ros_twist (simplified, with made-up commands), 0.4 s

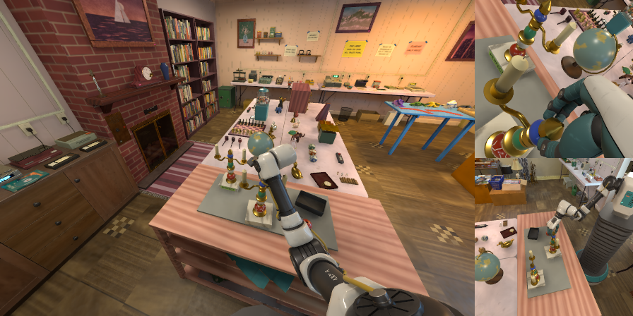R 520 -347 1061, -1 0 -100, 98 -21 0, 22, tips 16 25 124, 24 62 125, 6 62 125, -10 40 63, -21 39 57. Base. Camera 74 -37 1556, 75 -31 -58, -38 -93 0

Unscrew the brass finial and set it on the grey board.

twist: {linear: {x: -0.002, y: 0.000, z: 0.000}, angular: {x: 0.00, y: -0.01, z: 1.92}}
gripper: {position: 0.006}
thumb: {thumb_x: -0.003, thumb_y: 0.002, thumb_z: 0.002}
index: {index_x: 0.000, index_y: 0.000, index_z: 0.000}
middle: {middle_x: 0.000, middle_y: 0.000, middle_z: 0.000}
ring: {ring_x: 0.000, ring_y: 0.002, ring_z: -0.007}
little: {little_x: -0.002, little_y: 0.000, little_z: -0.004}
cmd_vel: {linear: {x: 0.000, y: 0.000}, angular: {z: 0.000}}
